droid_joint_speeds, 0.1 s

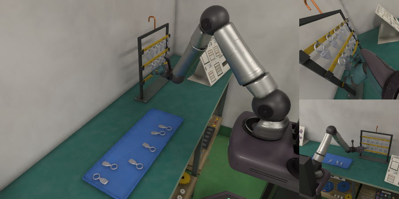R joints 15 46 -10 103 26 -42 68, 656 -289 980, 93 -5 -37, -4 -100 2, 16, tips 17 25 107, 17 68 108, 6 45 63, -10 42 56, -22 42 51. Torso joints 675. Base. Camera 148 719 1496, 40 -74 -54, -89 -46 -1

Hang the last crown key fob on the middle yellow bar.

[-0.06, 0.21, 0.03, -0.27, 0.21, -0.11, 0.01, 0.98, 0.000, 0.000, 0.000, 0.000, 0.000, 0.000, 0.000, 0.000, 0.000, 0.000, 0.000, 0.000, 0.000, 0.000, 0.000, 0.000, 0.000, 0.000, 0.00]
